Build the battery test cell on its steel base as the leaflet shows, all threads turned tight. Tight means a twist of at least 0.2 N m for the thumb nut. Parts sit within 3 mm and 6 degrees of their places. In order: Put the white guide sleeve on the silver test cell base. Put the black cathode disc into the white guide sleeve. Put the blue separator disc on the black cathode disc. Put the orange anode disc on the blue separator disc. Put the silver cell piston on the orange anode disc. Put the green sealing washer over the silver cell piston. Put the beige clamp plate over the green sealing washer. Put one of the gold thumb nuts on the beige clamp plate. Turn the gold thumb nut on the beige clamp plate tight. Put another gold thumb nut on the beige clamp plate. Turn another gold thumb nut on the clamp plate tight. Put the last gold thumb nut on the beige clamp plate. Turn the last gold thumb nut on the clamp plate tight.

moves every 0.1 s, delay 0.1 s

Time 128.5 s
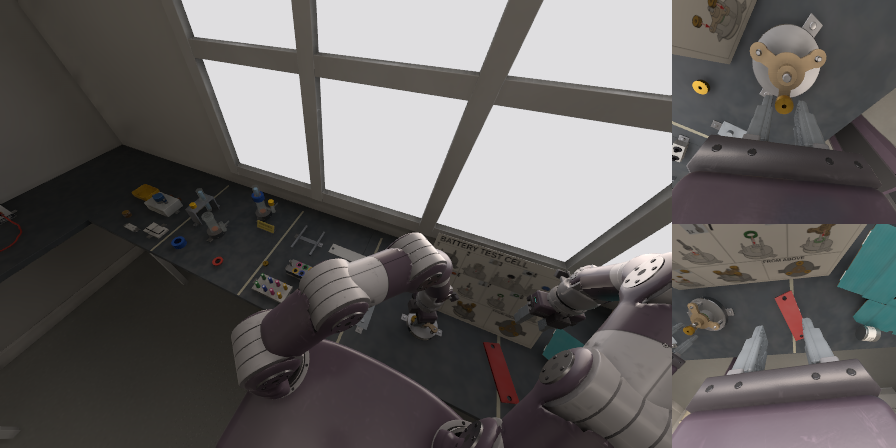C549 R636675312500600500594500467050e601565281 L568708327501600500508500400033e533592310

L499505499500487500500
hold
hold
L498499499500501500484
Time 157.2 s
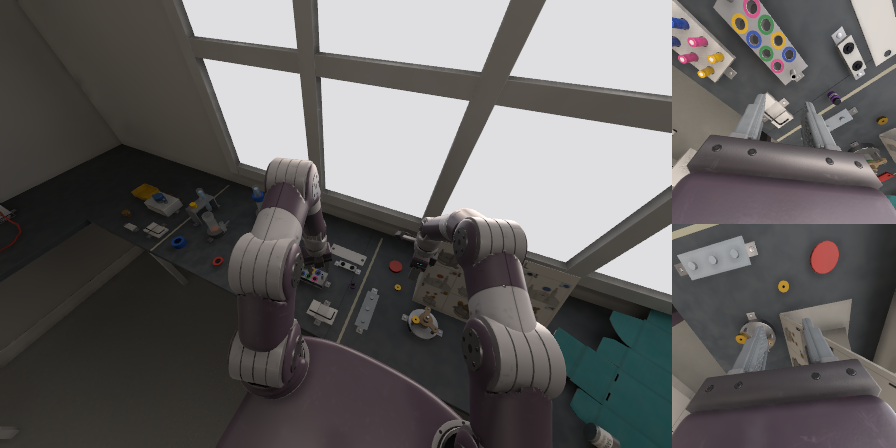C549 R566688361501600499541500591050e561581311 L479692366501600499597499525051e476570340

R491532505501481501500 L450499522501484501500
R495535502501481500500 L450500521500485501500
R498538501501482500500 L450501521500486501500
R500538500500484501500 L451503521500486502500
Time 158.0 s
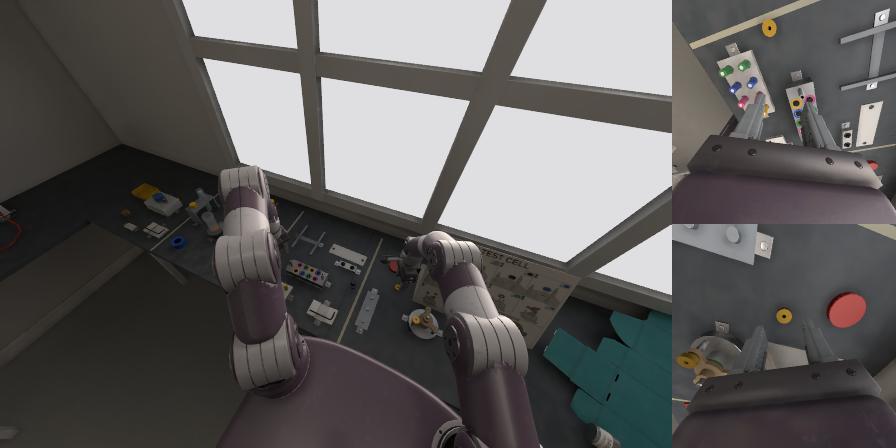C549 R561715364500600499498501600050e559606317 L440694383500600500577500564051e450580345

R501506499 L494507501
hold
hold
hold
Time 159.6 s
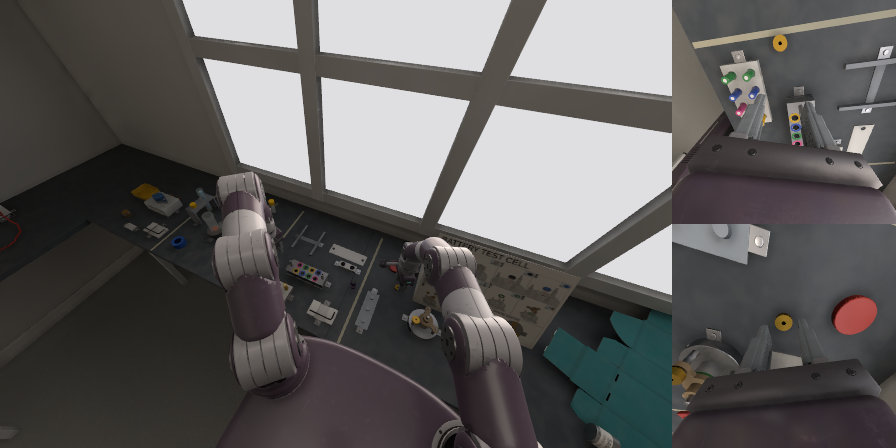C549 R562722364501600500498500600038e559610318 L436698385500600499568501573051e448584347

R500513499
R500510498
hold
hold
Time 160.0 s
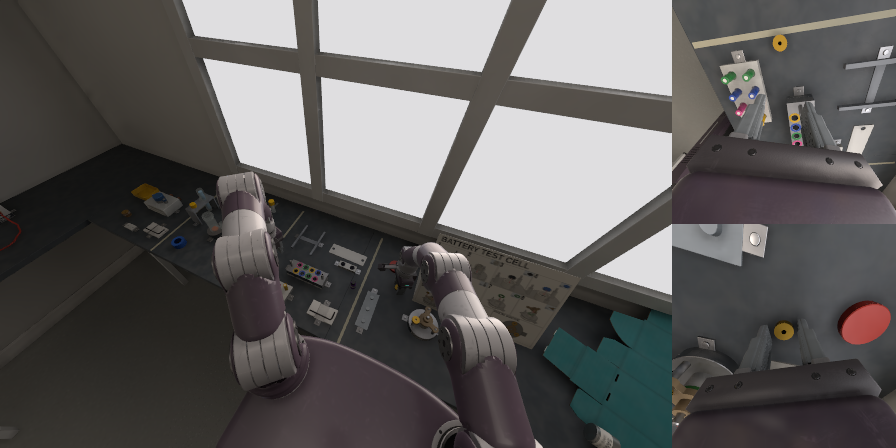C549 R561727364501600500498500600038e559616318 L436698385500600499568501573051e448584347

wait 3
R500499499
R499499499
hold
hold
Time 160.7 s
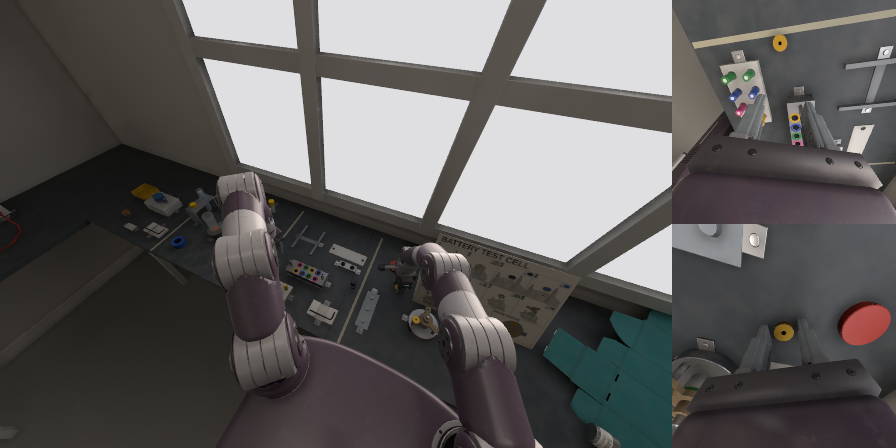C549 R561727364501600500498500600038e559616318 L436698385500600499568501573051e448584347

R500499499500500500478
hold
hold
hold
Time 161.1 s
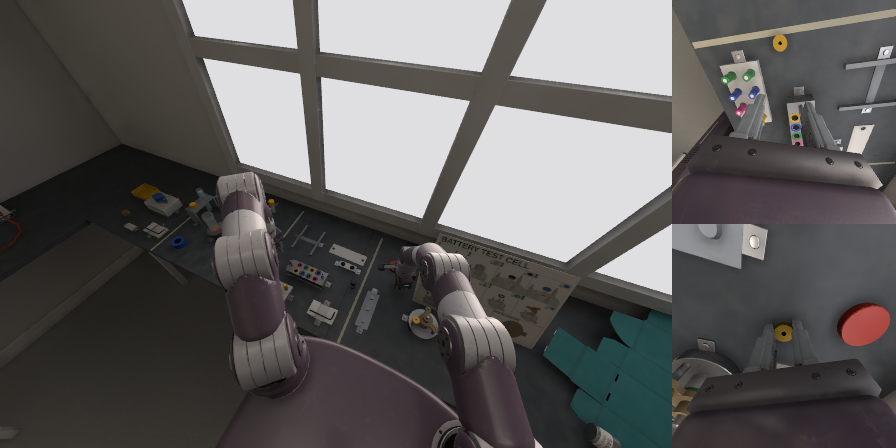C549 R561727364501600500498500600025e559617318 L436698385500600499568501573051e448584347

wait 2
R501491498
R501483498500498500500
R501473498500485501500
R501469497499470501500
R502467496499458500500
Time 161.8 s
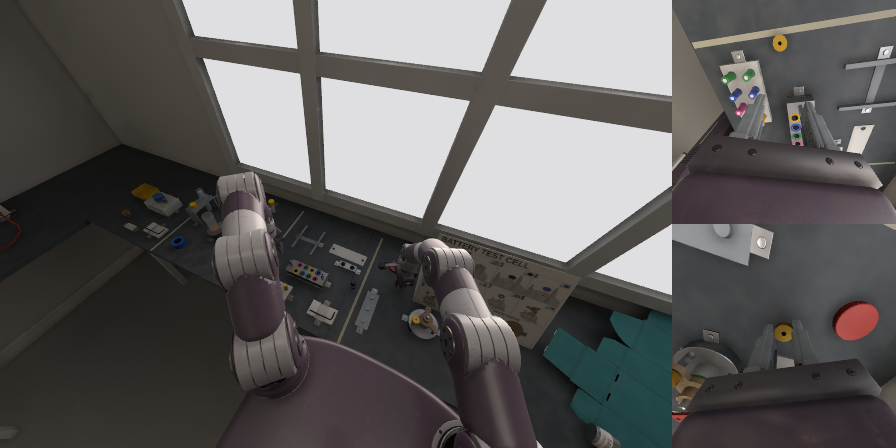C549 R561721364501600501490499599025e559610318 L436698385500600499568501573051e448584347

R503469494499451500500
R505472493499448500500
R506475491499447500500
R508478489499447500500
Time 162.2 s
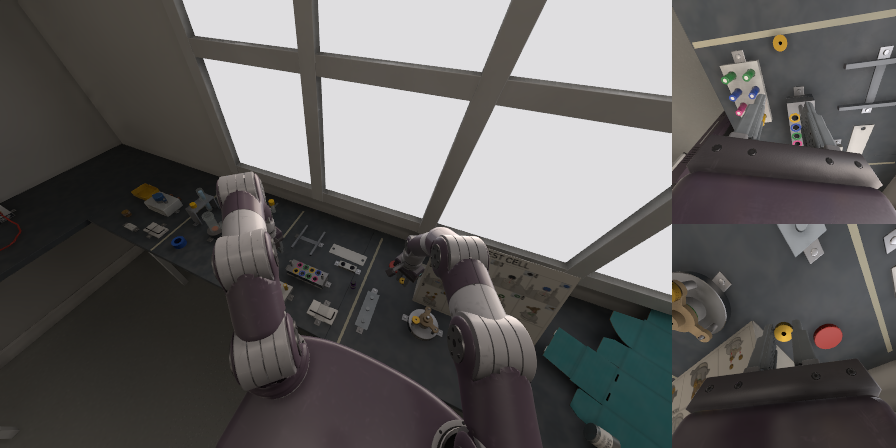C549 R562708362501600501430500571025e559598316 L436698385500600499568501573051e448584347

R509480487499447500500
R511483486499447500500
R512485485499447500500
R513488482498447500500
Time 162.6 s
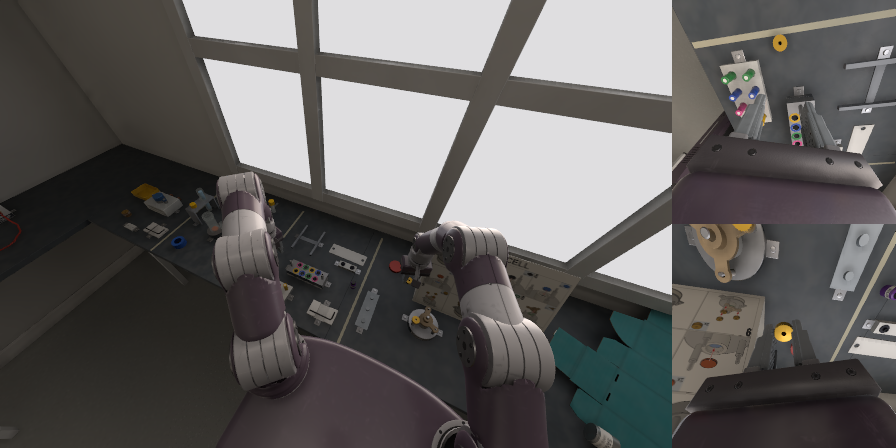C549 R566700358501600501400501502025e562588313 L436698385500600499568501573051e448584347

R514490480499447500500
R517493478499448500500
R519495475499449500500
R519498474499448500500
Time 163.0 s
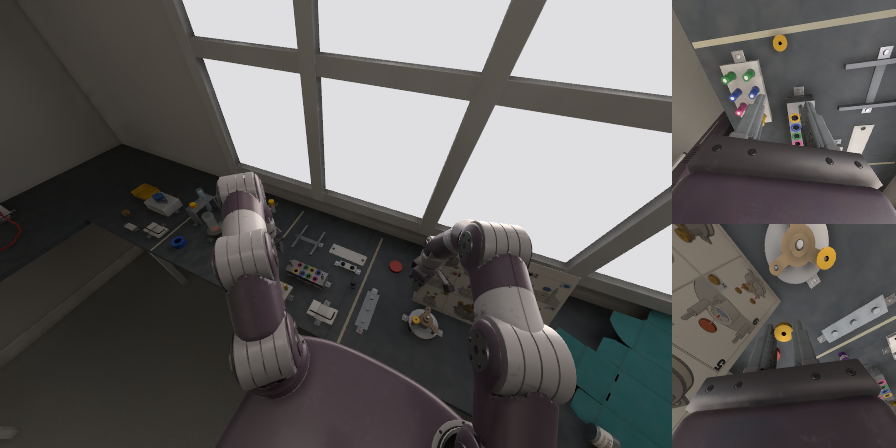C549 R572696351501600501426502432025e565581309 L436698385500600499568501573051e448584347

R518500475499447500500
R517503479499447500500
R514506482499448500500
R511510486499447500500
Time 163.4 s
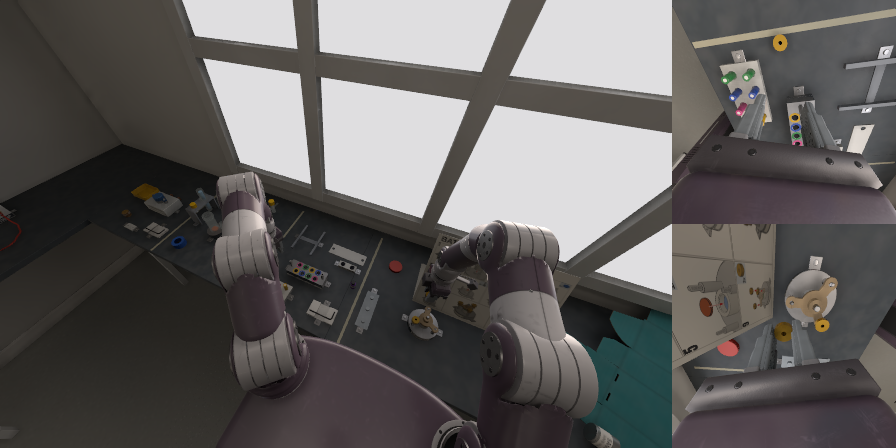C549 R579696341501600501493501400025e571578306 L436698386500600499568501573051e447584347

R508513489499448500500
R505515493499454500500
R503515496500463500500
R501513497500478500500
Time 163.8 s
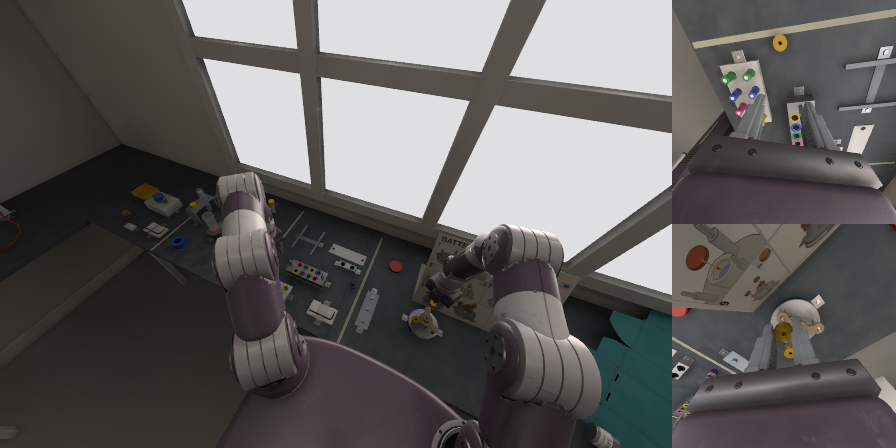C549 R583702337502600500561499421025e574581307 L436698386500600499568501573051e447584347

R501510498
R500506499
hold
Re503497505
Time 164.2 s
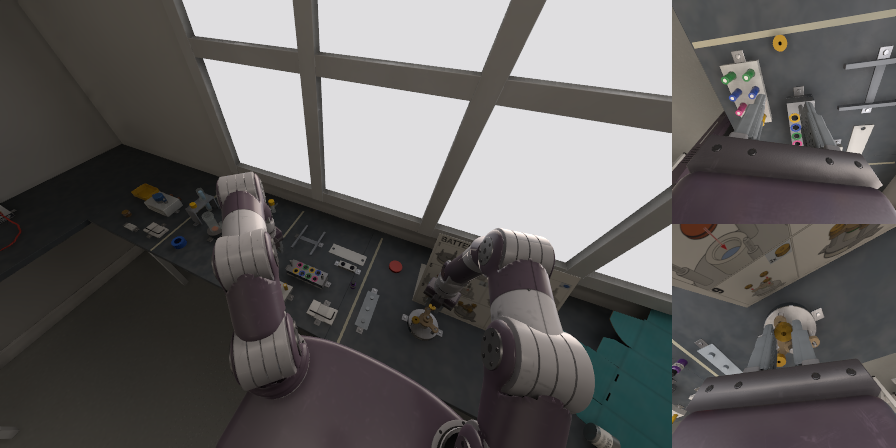C549 R583707336502600500575499434025e574585308 L436698385500600499568501573051e447584347

hold
hold
Re503498503
hold
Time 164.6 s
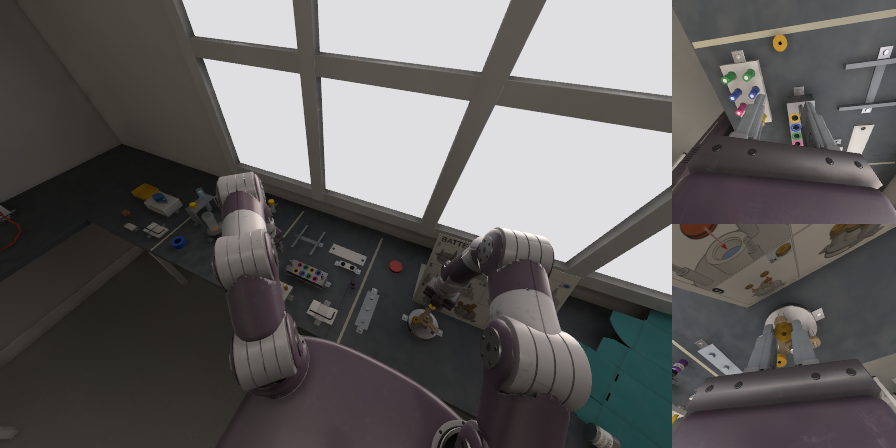C549 R583707337502600500575499434025e575585308 L436698385500600499568501573051e447584347

hold
R498502500501500501500
R496505500
R497506500
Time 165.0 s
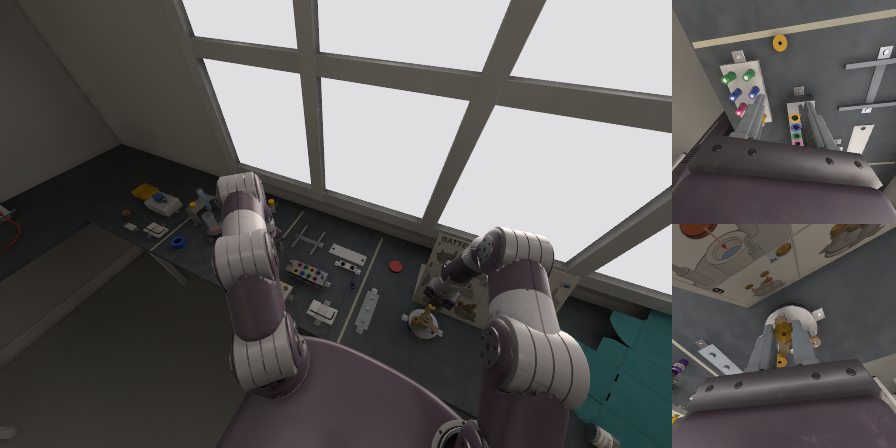C549 R583707337501600500575499434025e575585309 L436698385500600499568501573051e447584347

R499504499500500501500
R500503498
R501502498
R501502499
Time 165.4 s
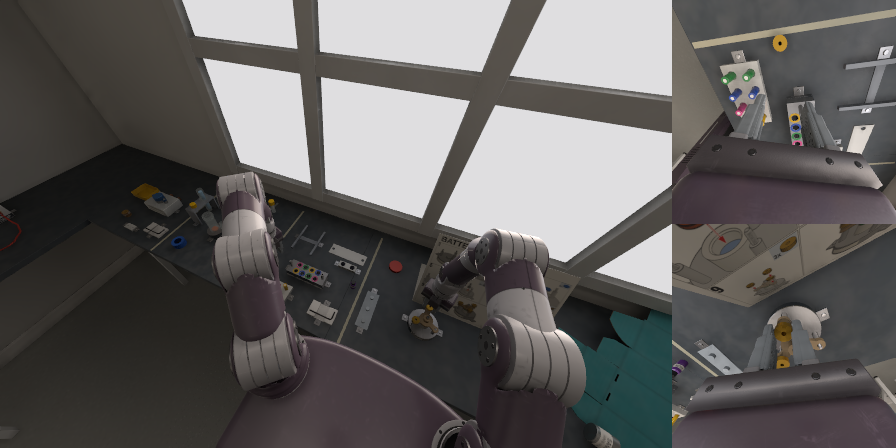C549 R582709337500600501575500434025e575587309 L436698385500600499568501573051e447584347

R500502499
R500503499
R500503499
R500502499
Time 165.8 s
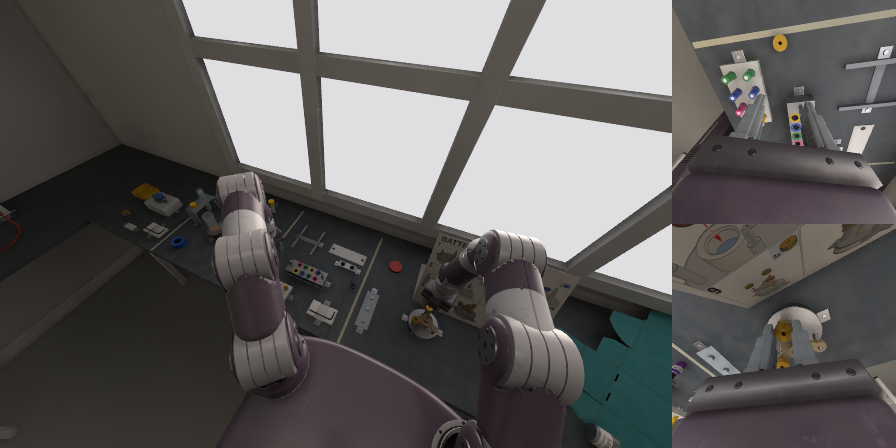C549 R582711337500600500575500434025e575589310 L436698385500600499568501573051e447584347

hold
hold
L501499499
hold
hold
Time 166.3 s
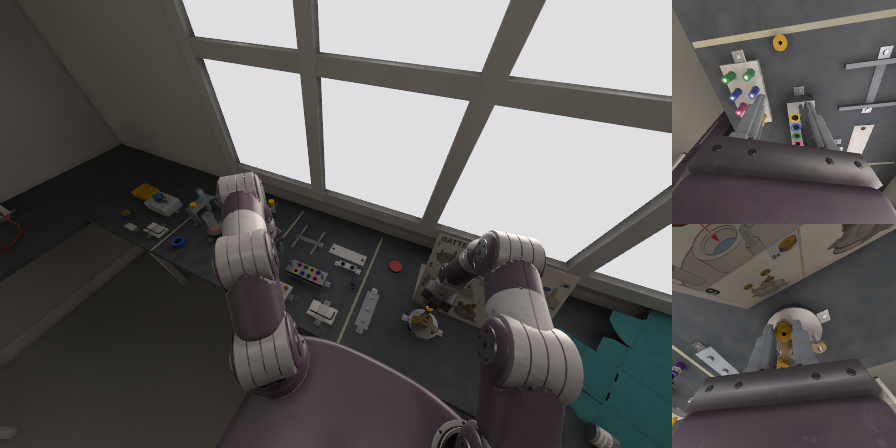C549 R582711337500600501575500434024e575589310 L436698386500600499568501573051e447584347

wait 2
R500500499500504500500
R500500499500522500500
R500500499501542500500
R500500499501553500500
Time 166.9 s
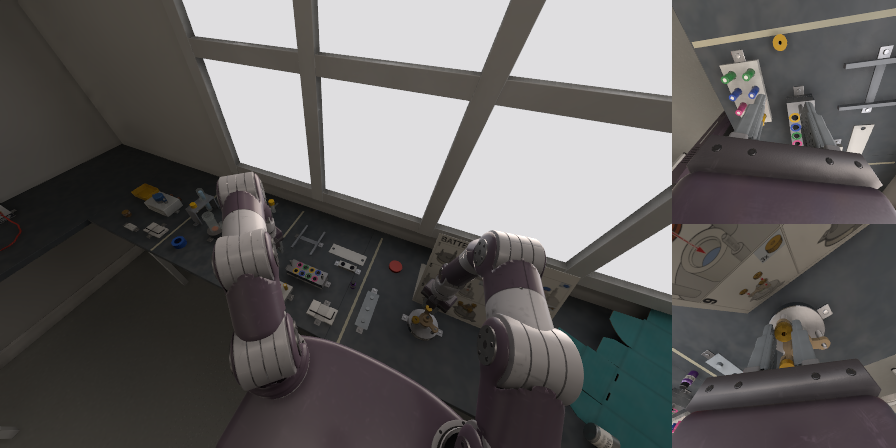C549 R582711337500600501560500420024e575589310 L436698386500600499568501573051e447584347

R500500499500556500500
R500500499500556500500
R500500499500556500500
R500500499500556500500
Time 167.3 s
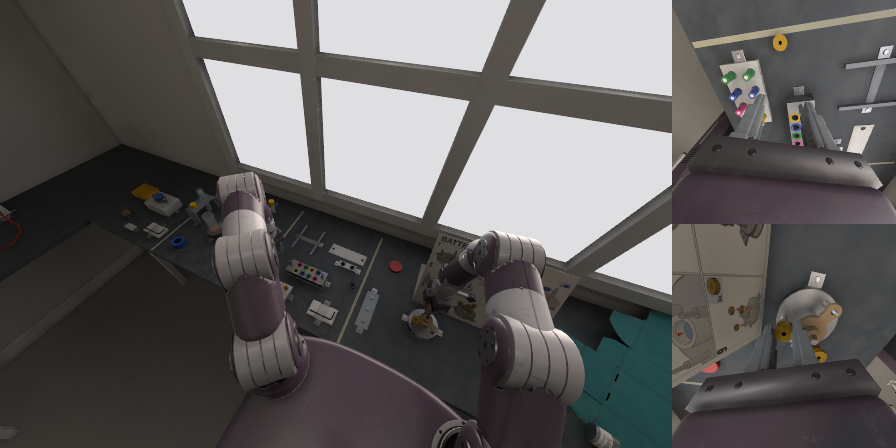C549 R582711337500600501483501401024e575589310 L436698386500600499568501573051e447584347

R500500499500556500500
R500500498500555500500
R500500498500555500500
R500500498500556500500
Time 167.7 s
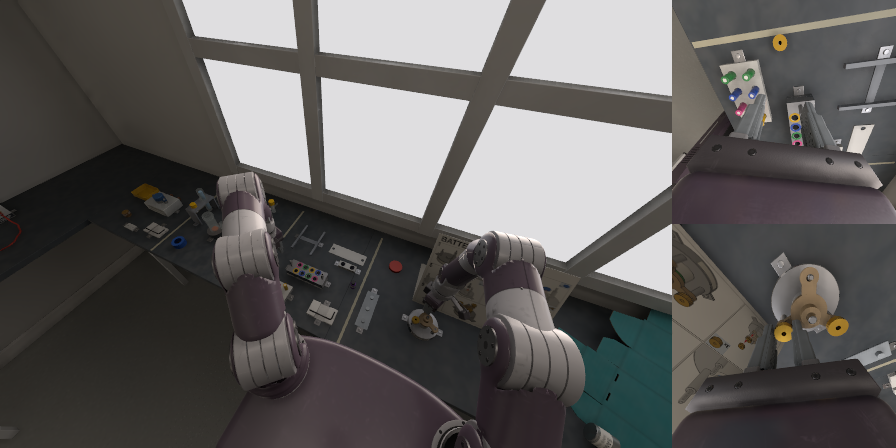C549 R582711337500600501417501444024e575589310 L436698385500600499568501573051e447584347

R500500498500555500500
R500500498500556500500
R500500498500555499500
R500500498500555499500
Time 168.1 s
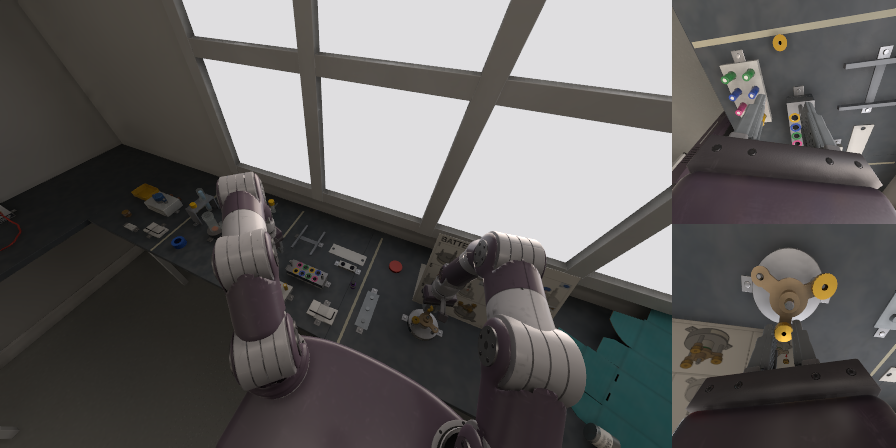C549 R582711337500600501402500521024e575589309 L436698385500600499568501573051e447584347

R500500498501556500500
R500500498501556500500
R500500499500556500500
R500500499500556500500
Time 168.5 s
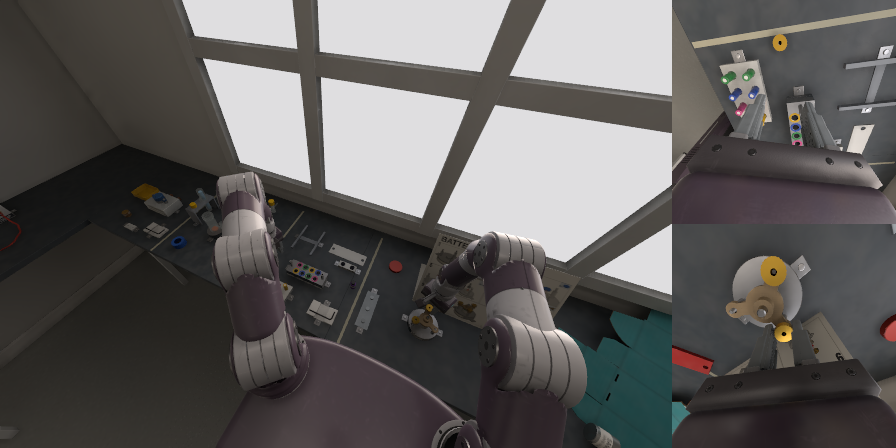C549 R582711337501600501448500585024e575589309 L436698385500600499568501573051e447584347

R500500499500556500500
R500500499500555500500
R500500499501555500500
R500500499501556500500
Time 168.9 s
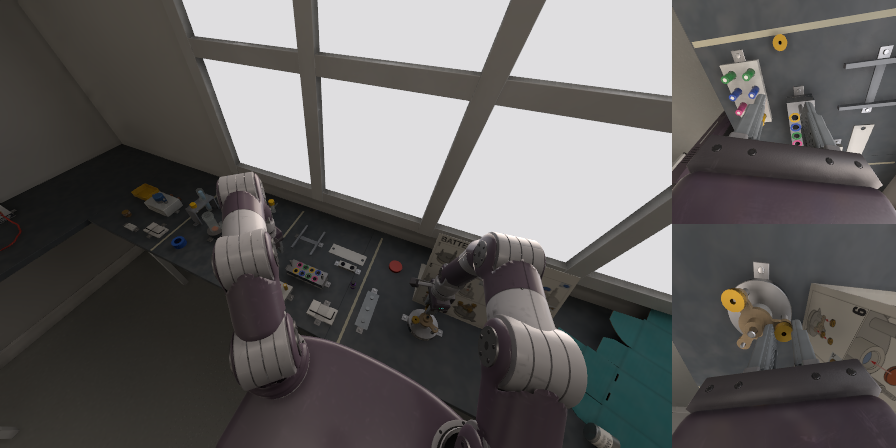C549 R582711337500600500526499597024e575589309 L436698386500600499568501573051e447584347

R500500499500556500500
R500500499500556500500
R500499499500555500500
R500499499500555500500
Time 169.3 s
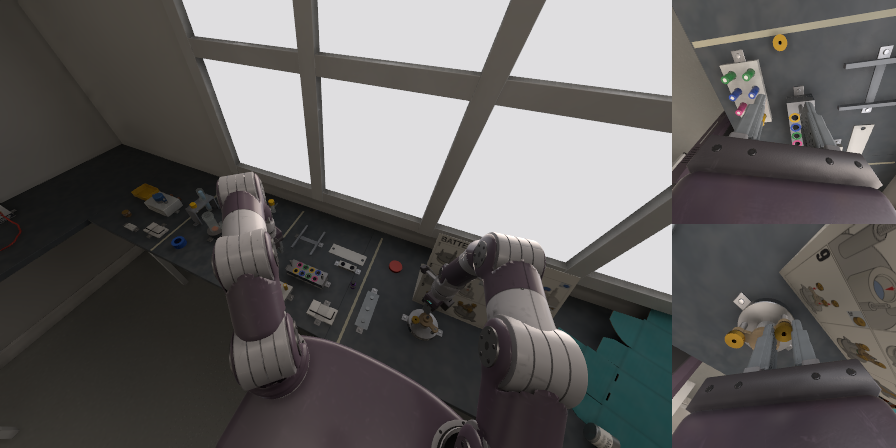C549 R582711337500600501588500548024e575590309 L436698386500600499568501573051e447584347

R500499499501552499500
R500499499501534499500
R500499499500513500500
hold
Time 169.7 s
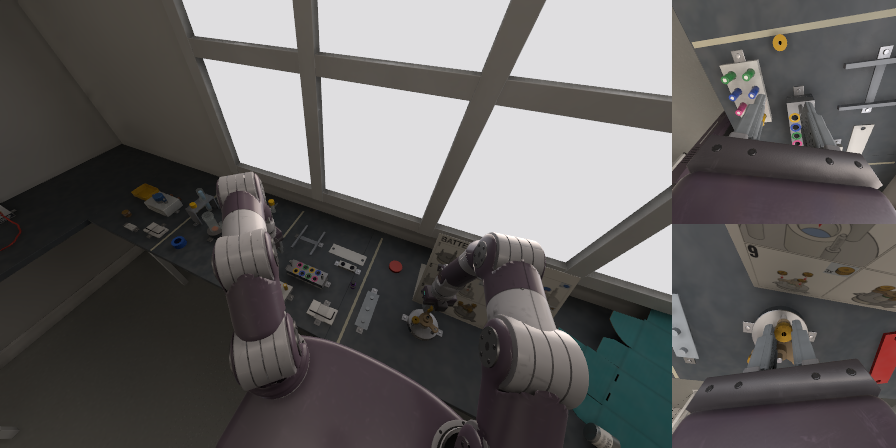C549 R582711337501600501600500490024e574589309 L436698385500600499568501573051e447584347

hold
R500499499500500500510
R500499499500500500504
hold
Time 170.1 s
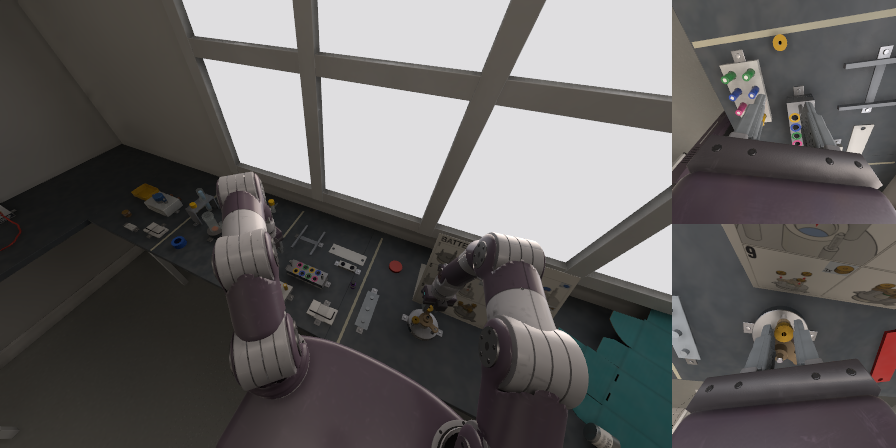C549 R582711337501600500599499490034e574590309 L436698385500600499568501573051e447584347

hold
R501499498501498500500
R501495498500492500500
R501491498500483500504
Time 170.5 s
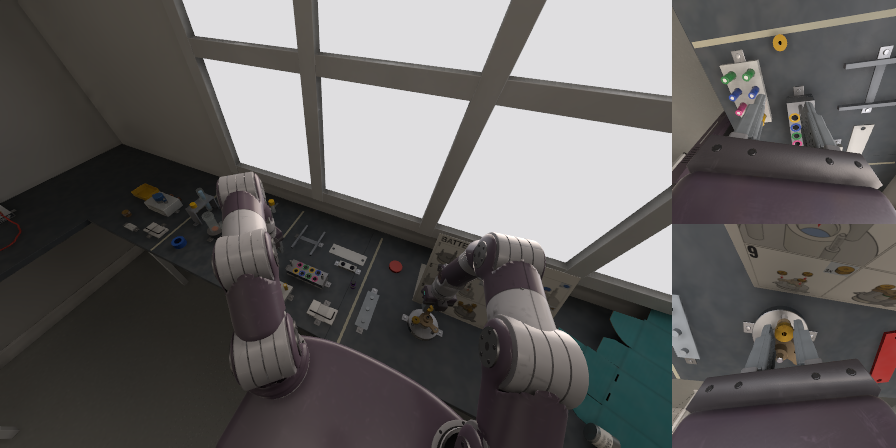C549 R582711337501600501600499492028e574589309 L436698385500600499568501573051e447584347

R500493499500467501500
R500497499500453501500
R501499499500446500500
R501499499500445500500
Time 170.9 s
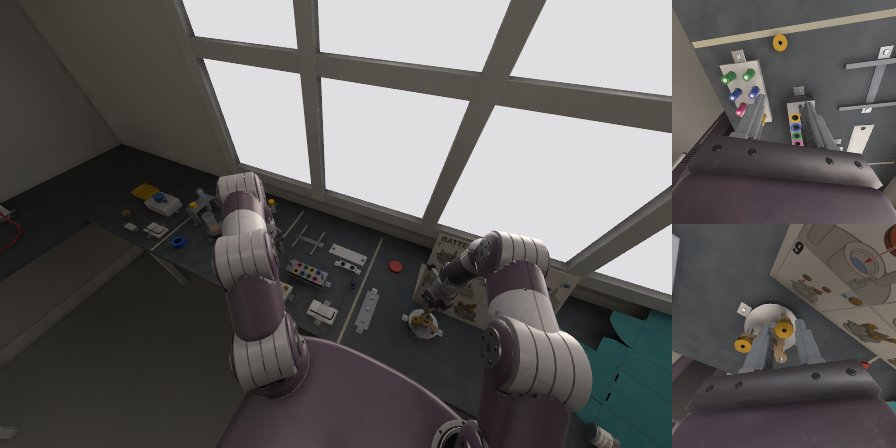C549 R582709337500600501590499544032e574587308 L436698385500600499568501573051e448584347

R500500498500445500500
R500500498500445500500
R500499498500444500500
R501499499500444501500
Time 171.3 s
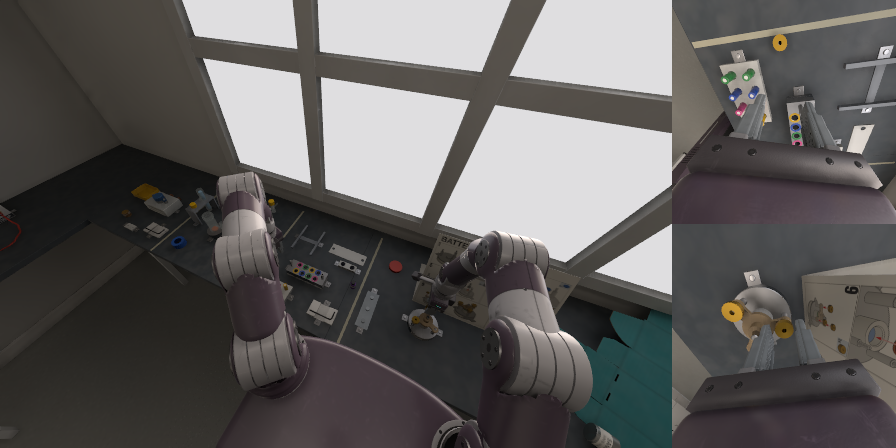C549 R582709337501600501531499595032e574587308 L436698385500600499568501573051e447584347

R501499499499445501500
R501500499499445500500
R500500499500445500500
R500499498500445500500
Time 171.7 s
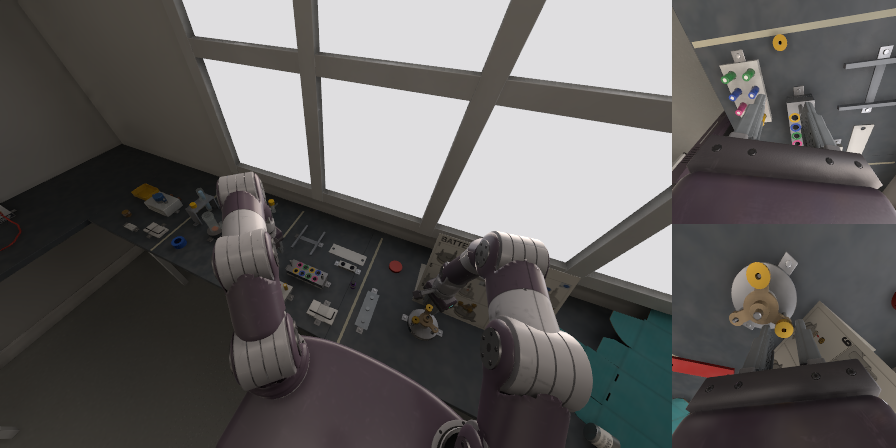C549 R582709337501600500452500588032e574588308 L436698385500600499568501573051e447584347

R500499498500445500500
R500499499500445501500
R501499499500445501500
R501499499500444500500
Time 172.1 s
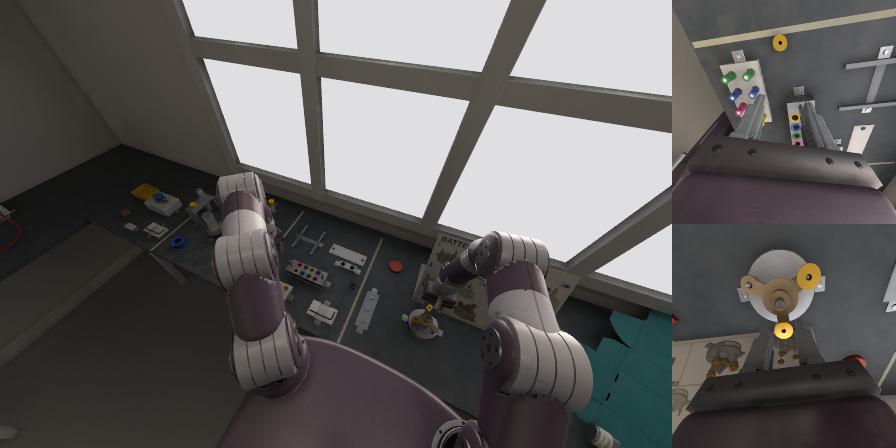C549 R582709337500600501404500527032e574588308 L436698385500600499568501573051e448584347

R501500499500445500500
R500499499500445500500
R500499498500444500500
R500499498500444500500
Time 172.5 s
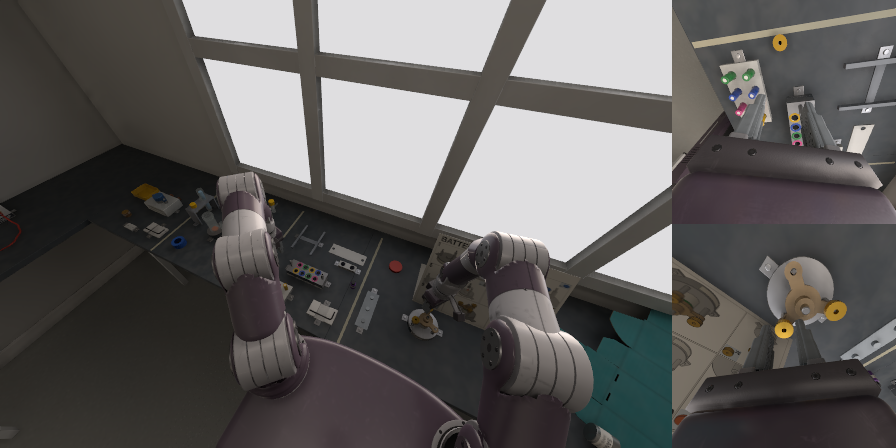C549 R582709337500600501414501449032e574588308 L436698385500600499568501573051e447584347

R501499499500445500500
R501499499500445500500
R501499499500445500500
R500499499500445500500
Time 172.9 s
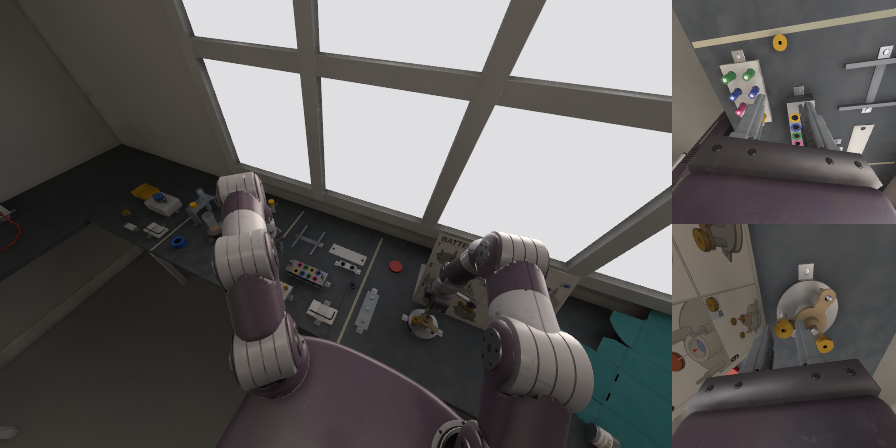C549 R582709337501600501477501403032e574588308 L436698385500600499568501573051e447584347

R500499499500445500500
R500500499500445501500
R501500499500445501500
R501500498500447500500
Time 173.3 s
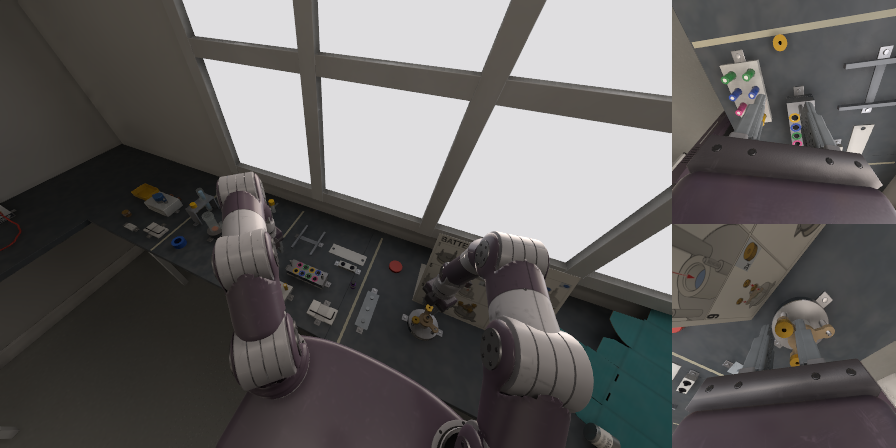C549 R582709337500600501554500416032e574588308 L436698385500600499568501573051e448584347

R501504498500459500500
R500507499500474500500
R500505499500488500500
R500502499501496500500
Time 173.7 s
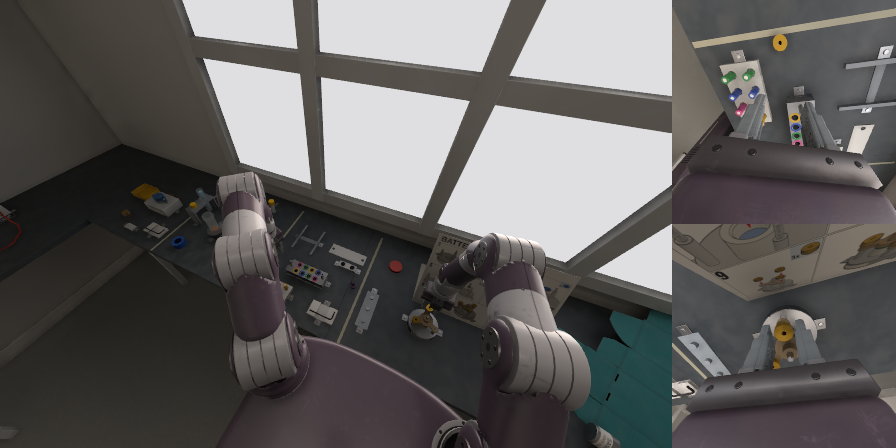C549 R582711337501600500589500454032e574589309 L436698385500600499568501573051e447584347

hold
R501499498500500500484
hold
hold
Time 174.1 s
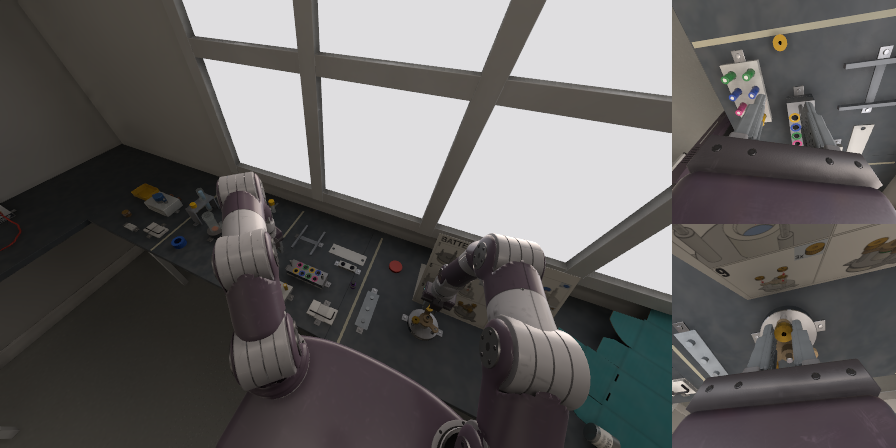C549 R582712337501600501590500455025e574590309 L436698385500600499568501573051e447584347

hold
R501499499500504500500
R501499499500522500500
R501499499500542500500
R501499499500552500500
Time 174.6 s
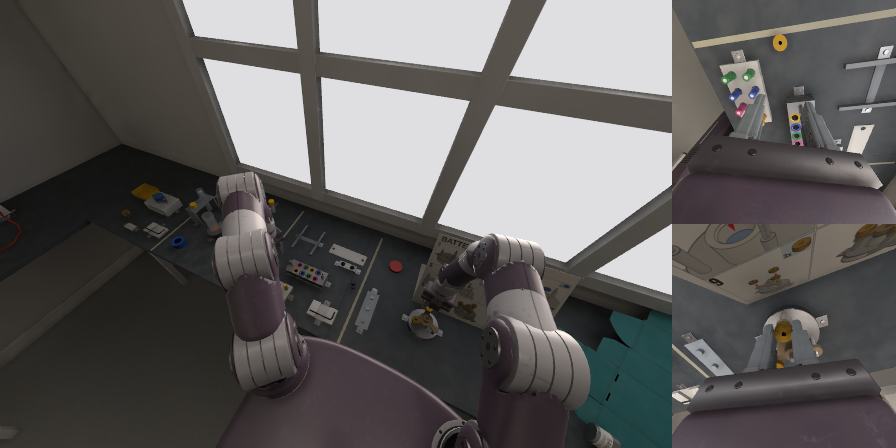C549 R582712337500600501578500437025e575590309 L436698385500600499568501573051e448584347

R501499499500554500500
R501499499500554499500
R501499499500554499500
R501499499501554499500
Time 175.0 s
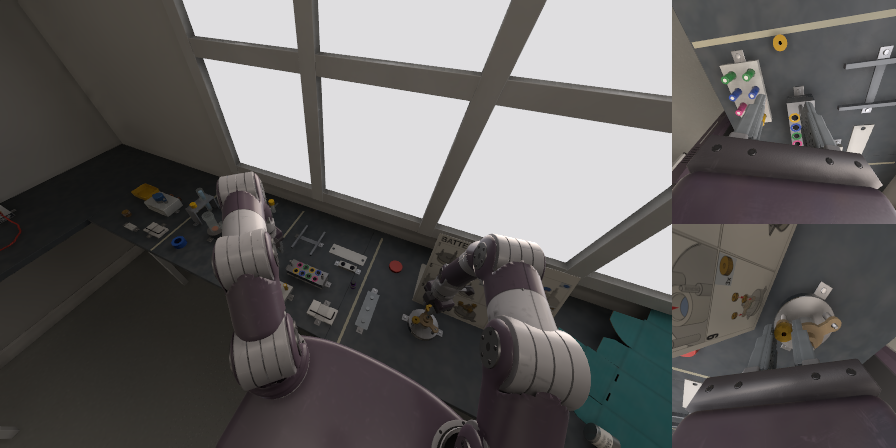C549 R582712337500600500511500401025e575590309 L436698385500600499568501573051e448584347

R501499499501554500500
R501499498500554500500
R501499498500555500500
R501499498500554500500
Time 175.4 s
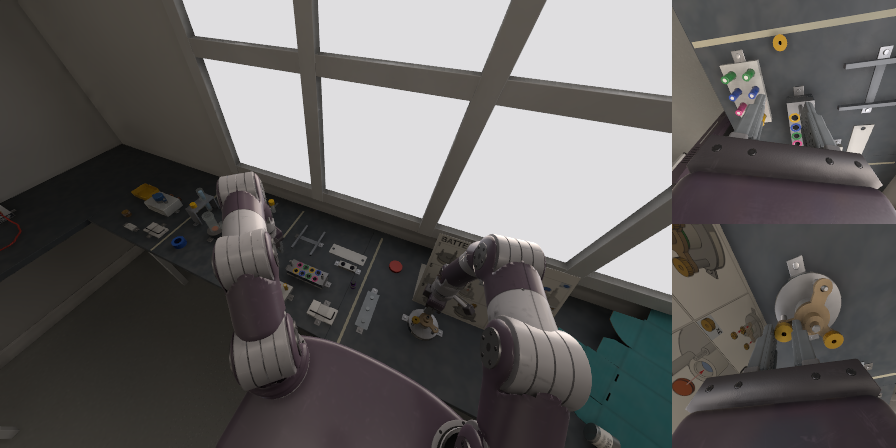C549 R582712337500600501438501422025e575590308 L436698385500600499568501573051e448584347

R501499498500554500500
R501499498500554499500
R501498498500554499500
R500498498500554500500
